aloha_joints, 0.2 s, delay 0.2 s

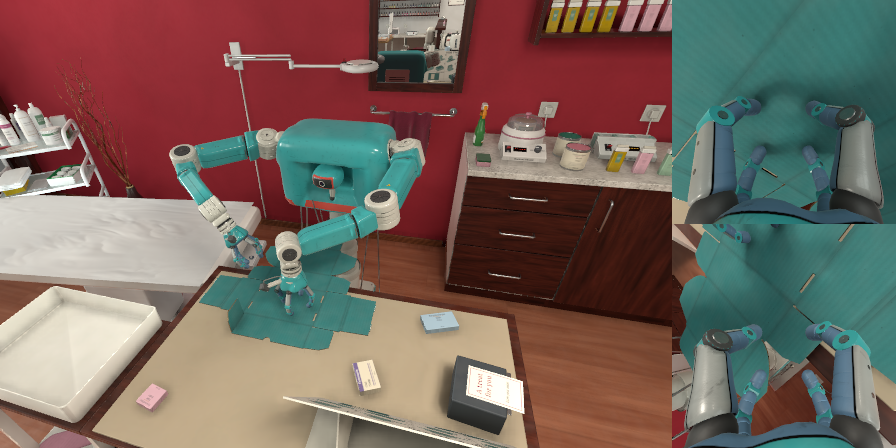R joints 68 70 -76 113 -74 46 -39, 425 -177 64, 3 58 -82, -7 -81 -58, 66, tips 0 -40 123, 39 0 123, 0 40 123, -39 0 123. L joints 86 17 -82 58 -91 79 -29, 535 31 23, 0 0 -100, 6 -100 0, 66, tips 0 39 123, 41 0 123, 0 -40 123, -40 0 123. Torso joints 398. Base. Camera 1202 424 817, -78 -29 -56, -32 94 -4
[1.494, 0.296, -1.423, 1.015, -1.590, 1.381, -0.499, 0.52, 0.000, 0.039, 0.123, 0.041, 0.000, 0.123, 0.000, -0.040, 0.123, -0.040, 0.000, 0.123, 1.179, 1.213, -1.332, 1.967, -1.299, 0.800, -0.674, 0.53, 0.000, -0.040, 0.123, 0.039, 0.000, 0.123, 0.000, 0.040, 0.123, -0.039, 0.000, 0.123, 0.398, 0.000, 0.000, 0.000]

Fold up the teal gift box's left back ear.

[1.487, 0.292, -1.429, 1.013, -1.595, 1.373, -0.498, 0.53, 0.000, 0.040, 0.123, 0.038, 0.000, 0.123, 0.000, -0.040, 0.123, -0.041, 0.000, 0.124, 0.972, 1.200, -1.248, 1.884, -1.126, 0.684, -0.985, 0.53, 0.000, -0.040, 0.123, 0.039, 0.000, 0.123, 0.000, 0.040, 0.123, -0.039, 0.000, 0.123, 0.398, 0.000, 0.000, 0.000]
